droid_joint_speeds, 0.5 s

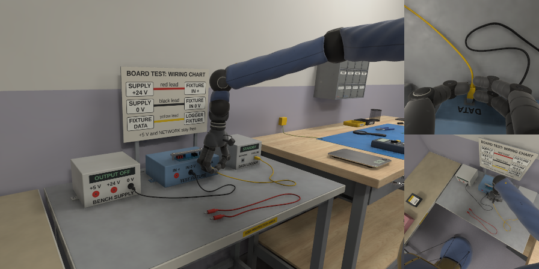R joints 94 41 -112 90 -69 1 53, 838 -313 39, 4 0 -100, 7 100 1, 5, tips 0 -15 159, 15 11 160, -15 14 161. Torso joints 765. Base. Camera 146 471 437, 68 -69 -23, -71 -70 3

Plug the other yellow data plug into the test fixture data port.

[0.00, 0.00, 0.00, -0.01, 0.00, 0.00, 0.00, 1.00, 0.000, 0.002, 0.000, 0.000, 0.000, 0.002, 0.000, 0.000, 0.001, 0.000, 0.000, 0.000, 0.000]
